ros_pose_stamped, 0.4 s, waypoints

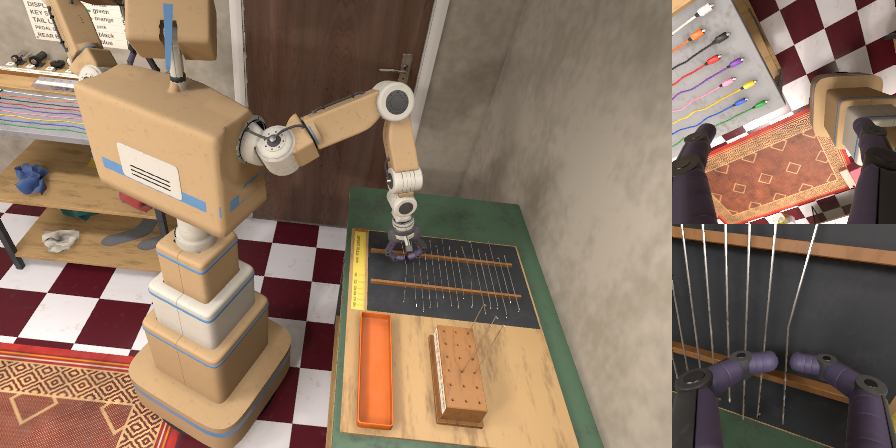R 240 -602 29, 12 -21 -97, -48 84 -24, 9, tips 0 -13 130, 0 13 131. L 349 468 245, 0 0 -100, -1 -100 0, 126, tips 0 75 146, 0 -74 147. Base. Camera -744 -770 1030, 68 28 -68, 46 -88 9
right_pose: {position: {x: 0.2401, y: -0.6018, z: 0.0294}, orientation: {x: -0.253, y: 0.960, z: -0.117, w: 0.033}}
right_gripper: {position: 0.0094}
right_thumb: {thumb_x: 0.0000, thumb_y: -0.0134, thumb_z: 0.1303}
right_index: {index_x: 0.0000, index_y: 0.0126, index_z: 0.1309}
left_pose: {position: {x: 0.3490, y: 0.4681, z: 0.2448}, orientation: {x: 1.000, y: -0.004, z: 0.000, w: 0.000}}
left_gripper: {position: 0.1261}
left_thumb: {thumb_x: 0.0000, thumb_y: 0.0745, thumb_z: 0.1460}
left_index: {index_x: 0.0000, index_y: -0.0741, index_z: 0.1465}
base: {forward: 0.0000, left: 0.0000, turn_left: 0.000}

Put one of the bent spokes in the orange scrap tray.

right_pose: {position: {x: 0.2392, y: -0.6026, z: 0.0160}, orientation: {x: -0.256, y: 0.959, z: -0.118, w: 0.028}}
right_gripper: {position: 0.0087}
right_thumb: {thumb_x: 0.0000, thumb_y: -0.0133, thumb_z: 0.1303}
right_index: {index_x: 0.0000, index_y: 0.0125, index_z: 0.1309}
left_pose: {position: {x: 0.3492, y: 0.4678, z: 0.2449}, orientation: {x: 1.000, y: -0.003, z: 0.001, w: 0.000}}
